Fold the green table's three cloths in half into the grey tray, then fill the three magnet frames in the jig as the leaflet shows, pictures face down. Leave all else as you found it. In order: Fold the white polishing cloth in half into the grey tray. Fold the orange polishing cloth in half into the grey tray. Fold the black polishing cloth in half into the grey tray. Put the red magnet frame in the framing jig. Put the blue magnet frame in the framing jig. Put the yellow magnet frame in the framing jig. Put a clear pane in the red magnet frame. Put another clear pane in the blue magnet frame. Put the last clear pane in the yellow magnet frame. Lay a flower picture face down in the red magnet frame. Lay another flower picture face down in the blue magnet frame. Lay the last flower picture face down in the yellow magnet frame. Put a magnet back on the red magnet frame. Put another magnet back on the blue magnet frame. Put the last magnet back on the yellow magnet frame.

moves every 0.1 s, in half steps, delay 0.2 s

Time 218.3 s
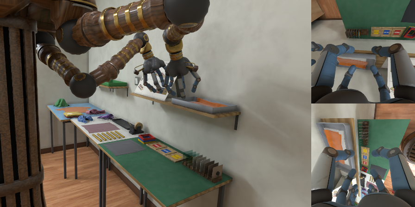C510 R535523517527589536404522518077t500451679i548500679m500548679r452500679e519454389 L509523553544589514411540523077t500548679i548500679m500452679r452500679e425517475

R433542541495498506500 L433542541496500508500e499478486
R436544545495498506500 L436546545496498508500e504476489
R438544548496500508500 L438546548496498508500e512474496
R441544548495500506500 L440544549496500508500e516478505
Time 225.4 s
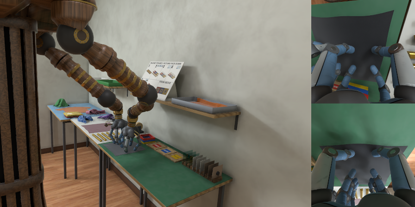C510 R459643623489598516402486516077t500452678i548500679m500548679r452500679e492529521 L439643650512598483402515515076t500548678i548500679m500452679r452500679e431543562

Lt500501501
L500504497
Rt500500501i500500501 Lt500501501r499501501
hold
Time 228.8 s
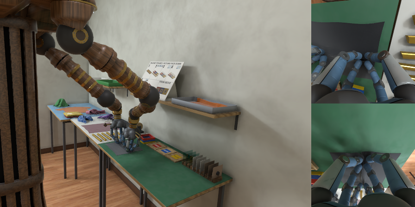C510 R462644619488598516402486516010t500486678i524502678m500515679r483500679e496530516 L437644654512598483402514515015t500518679i517500679m501484680r481499679e429544566

Rt500504500m500495500r505500500 L497504500t500495500i494500500m499507499r506501500
Rt500504501m500494500r505500500 Lt500494499i494500499m500507499r507501499
Rt500505500m500493499r506500499 L499506498t500499500i493500499m500509501r502502499
Rt500506500i502498501m500493500r507499499 Lt500500499i491500500m501510500
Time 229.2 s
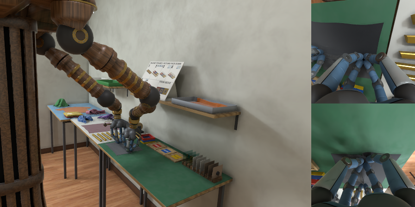C510 R463644618488598517402486516004t500490679i524502678m500513680r487501680e496531516 L436644655512598483402515515007t500514680i513500680m500488681r484498680e429544566

Rt500507500m500497497r509499500 Li490499500m501504497
Rt500507500m499498497r510499500 L499504498t500497499i490498498m501506497r505501498
Ri500499500m499493497r511498497 Lt500488494i483497487m502520489r517500491
Rt500513492i487500494m498479491r521497486 Lt500479487i471498476m501534479r529500481
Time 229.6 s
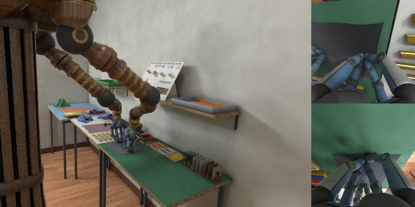C510 R463644618489598517402486516000t500494682i525500678m502511681r488503684e496530516 L437644655512598483402515515005t500515680i508502683m499491682r484500680e429544567

Rt500523485i474500485m498465481r534497474 Lt500474482i462498467m501542470r536500473
Rt500530480i469500480m497457472r543497466 Lt500476484i462498469r534499475
Rt500529481i478500485r541496469 L498502497
Ri479501486 Li463498470
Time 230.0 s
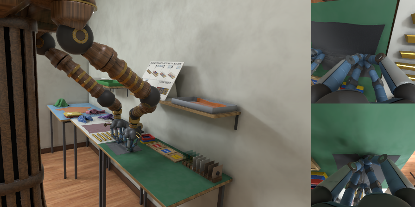C510 R463644618489598516402486516000t500495681i514499673m504508682r490504682e496530516 L437644655512598483402515515000t500511678i509502681m499493682r489502677e429544567

Rm496458470
R495508496r541496470
R495506496 L498500497
R495502496 L498496497
R495498496 L499492498
R495492496t500530481 L499488498
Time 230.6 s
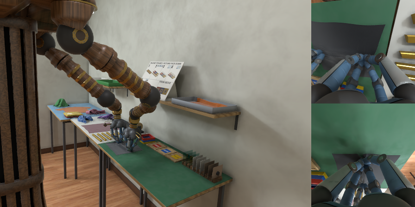C510 R463644618489598516402486516000t500495681i514498673m504507682r490504682e496530516 L437644655512598483402515515000t500510678i509501680m499493682r489502678e429544566

R498484497 L498484497501500502500i463499471
R498480497499500498500t500525485i484502490m496465477r535496476 L499480496r532498477
R499478498t500520489i491502495m496472484r529496483 L500478497503500500500
R499480498496500498500t500523487i487502492m496468480r532496480 L500478497504500502500
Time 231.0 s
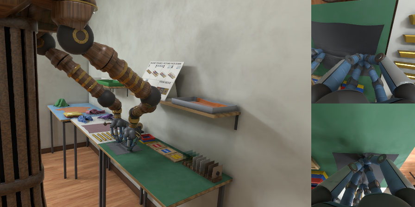C510 R462642618489598516402486516000t500494682i514498674m504507682r490504682e498529515 L436641654512598484402514515000t500510678i509501680m499493682r489502677e430543565

R499480498t500526485i484502490m496464477r536496477 L500478497504500505500
R496480498496500498500t500529482i480502487m496461473r540497473 L502480496502500503500
R497482500t500525484i483502489m496466476r534497474 L502482496504500502500m501537468
R497484500498500497500t500521483i484503490m496470475r533497475 L500484497504500502500t500483489i469500477m501530475r525499482e508492497
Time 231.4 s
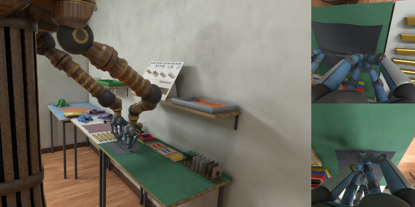C510 R462638618490599514402488516000t500494682i514497674m504506682r490503683e498527517 L436637654510599486402512516000t500510678i509501680m499493682r489502678e431543562

R499488498t500518484i487503491m496473477r530497477 L500488497t500489493i478500485m500521483r517499489
R499492498497500500500t500513488i492503495m496479483r524497483 L500492497501500502500t500496497i488501492m500512491r508500495
R498496497t500507494i501503500m496489491r514497490 L499496498t500500499i495502496m499506495r501501499
Rt500502498i507504504m496496497r507498496 Lt500500499
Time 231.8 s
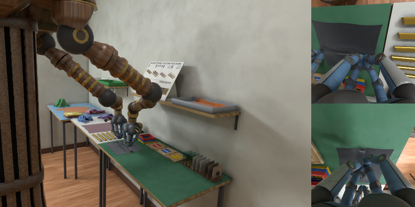C510 R462635618492599512402490516000t500494680i514497673m504507681r491504681e498526518 L437634654509599488402511516000t500510678i509500680m499491681r489501677e432542560

R500498497i507504504m496496497r507498496
Ri505503503 Lt500499500i498501499m500502499r501500501
Rt500503498
hold
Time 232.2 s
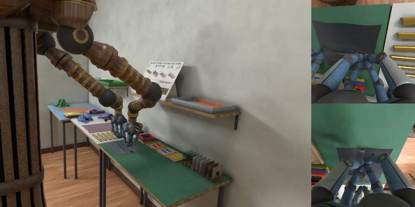C510 R462634618491599511402490516000t500492679i519499676m504508679r489503681e498525518 L437634654508599488402510516003t500513678i510501680m498490680r487503678e432542560

Lt500498500r504499500
Rt500503498i499501500r508499496 Lt500497500r504499499
Rt500493500i493501502m497508500r495499498 Lt500502500i505501499m500495499r497499499
Rt500486500i498501502m497514500r489499499 Lt500508499i511501499m500489499r491499499
R497500500t500484501i505500501m497519501r483499500 L499498496t500513499i515501499m500485499r486500499
R494500499503500500500t500482500i512500500m499519501r483500500 Lt500516500i518500500m500482500r483500500
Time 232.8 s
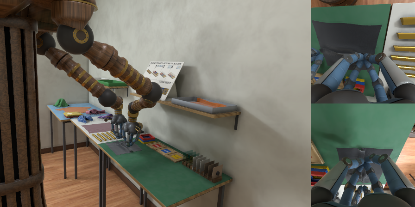C510 R462634618491599511402490516008t500486678i518501679m502513678r485502679e498525518 L437634654508599488402510516010t500516679i515501679m498486679r485502679e432542560

R493500501t500483500i517500500m499518501r483499500 L502500496499500498500t500517500i518500500m501482500r482499500
R494500502503500500500t500484500i517500500m499517500r484499499 L502500496t500515500i517499500m501483500r484499500
R491500505502500503500m499511500r489499500 L501502494498500497500i511499500
R491502502502500503500i507499500 L501502494496500498500t500504500
